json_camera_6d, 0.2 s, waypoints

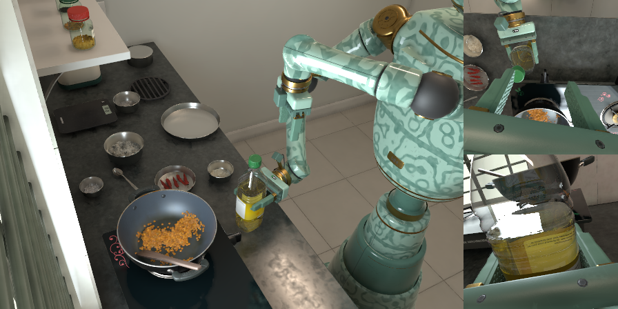R 45 130 1334, -77 40 -50, -64 -54 56, 70. L 143 -70 1137, -4 75 66, 27 65 -71, 66. Camera 1107, 5 -75 -66
{"right": {"position": [0.045, 0.130, 1.334], "rotation": [0.044, -0.744, -0.667, -0.637, -0.535, 0.555], "gripper": 0.070}, "left": {"position": [0.143, -0.070, 1.137], "rotation": [0.962, -0.151, 0.229, 0.271, 0.648, -0.711], "gripper": 0.066}}

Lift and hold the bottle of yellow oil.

{"right": {"position": [0.047, 0.083, 1.292], "rotation": [0.047, -0.747, -0.664, -0.637, -0.534, 0.556], "gripper": 0.065}, "left": {"position": [0.143, -0.070, 1.137], "rotation": [0.960, -0.152, 0.235, 0.277, 0.650, -0.708], "gripper": 0.066}}
